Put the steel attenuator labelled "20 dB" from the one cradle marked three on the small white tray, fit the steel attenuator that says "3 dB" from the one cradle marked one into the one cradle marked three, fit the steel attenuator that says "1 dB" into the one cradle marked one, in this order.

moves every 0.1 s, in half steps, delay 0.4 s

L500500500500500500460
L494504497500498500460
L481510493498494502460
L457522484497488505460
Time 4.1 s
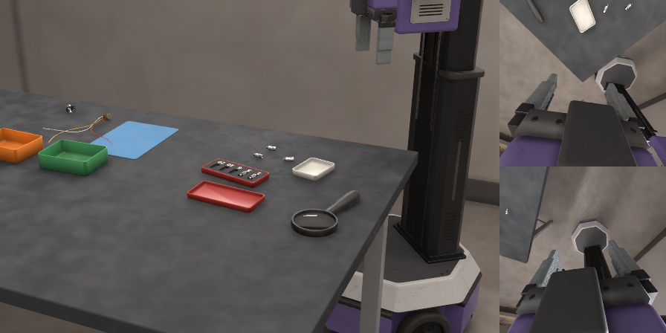C524 R514589717500600500475500597094e535521798 L563606613500600500475500597094e580511685

L430536473495480507500
L406548467495474509500
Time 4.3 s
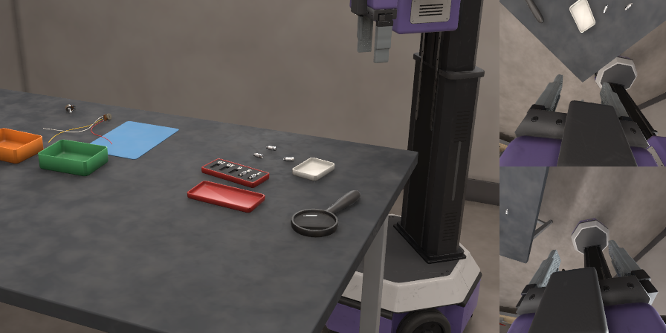C524 R514589717500600500475500597094e535521798 L563606613500600500475500597059e580511685

L391556459493470509500e438548460
L385560457493468511500e434556461
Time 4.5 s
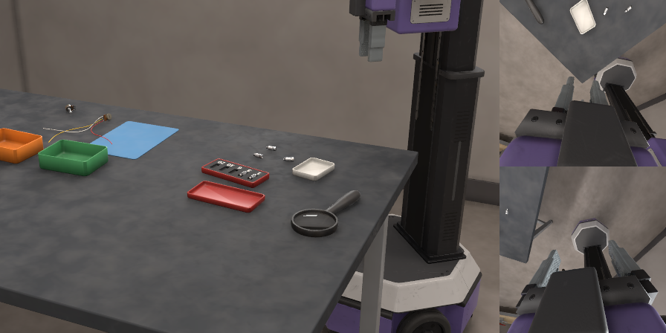C524 R514589717500600500475500597094e535521798 L561607613499600500473500596019e579511685

L383562456491468511500
L381562456492466513500
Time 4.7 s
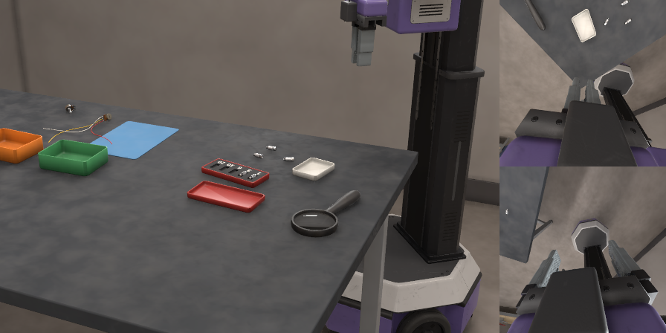C524 R514589717500600500475500597094e535521798 L555610610498600498467501594014e577513682

L381562456492466513500
L383564456492466513500
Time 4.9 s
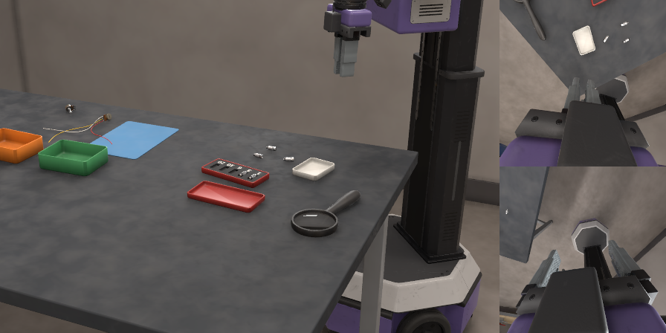C524 R514589717500600500475500597094e535521798 L546614607496600496459502591014e572516679

L385568455491466511500e443588470
L387572457491468511500e446596471
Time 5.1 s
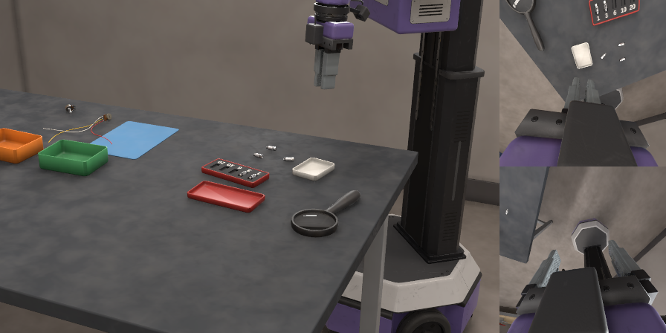C524 R514589717500600500475500597094e535521798 L536620603493600494450502587014e566521675

L392578461491468511500e450604473
L402586463492468513500
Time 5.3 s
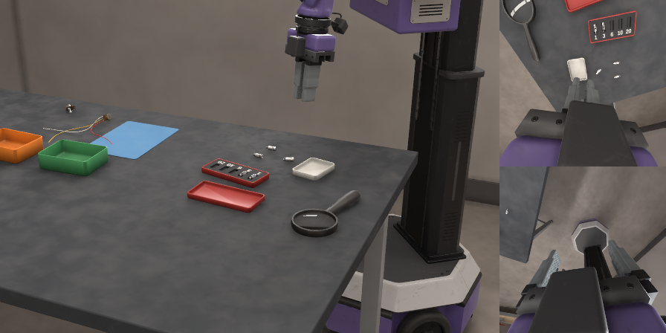C524 R514589717500600500475500597094e535521798 L526625599491599491442502581014e561527672

L417592467492470513500
L438584476493478509500
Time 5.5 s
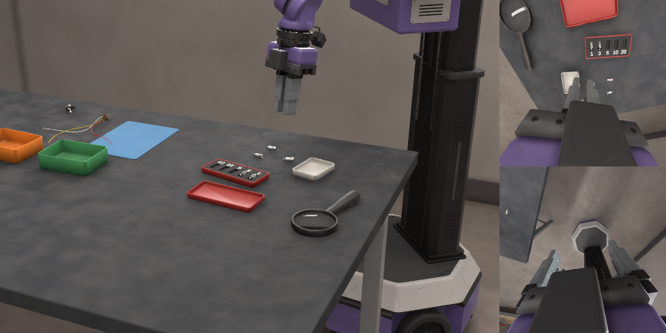C524 R514589717500600500475500597094e535521798 L516631595489599487434502575014e556534669

L462566485495486507500
L479540493
